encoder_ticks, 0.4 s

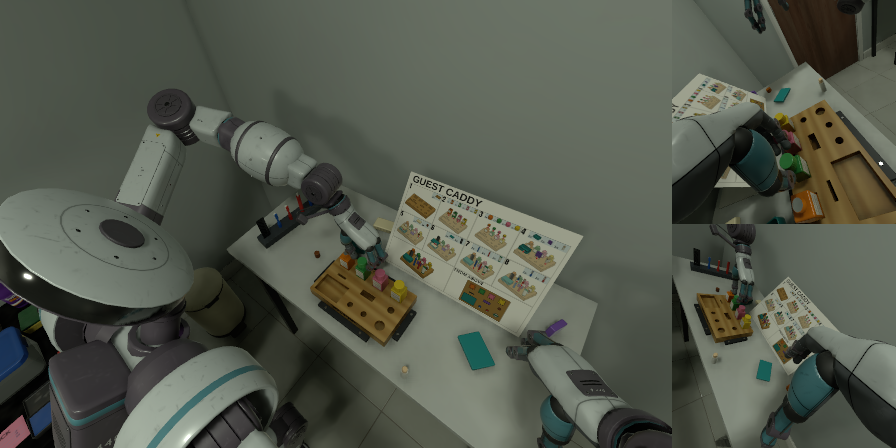R joints 25 69 59 116 103 -106 -14, 453 -566 1064, 0 1 -100, 83 56 0, 119, tips 21 -14 152, 30 130 154, 6 130 155. L joints 152 28 -113 116 112 -35 -7, 591 -122 916, -1 0 -100, -10 100 0, 37, tips 21 -29 153, 34 -87 155, 9 -86 154. Torso joints 279. Camera 221 -454 1634, 45 50 -74, 63 -76 -13
2337,2834,2725,3363,3215,844,1889,119,21,-14,152,30,130,154,6,130,155,3781,2364,764,3364,3320,1648,1971,37,21,-29,153,34,-87,155,9,-86,154,279

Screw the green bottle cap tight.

2336,2834,2723,3363,3214,845,1889,119,21,-14,152,30,130,154,6,130,155,3897,2319,654,3434,3045,1731,2488,37,21,-29,153,34,-87,155,9,-87,154,280
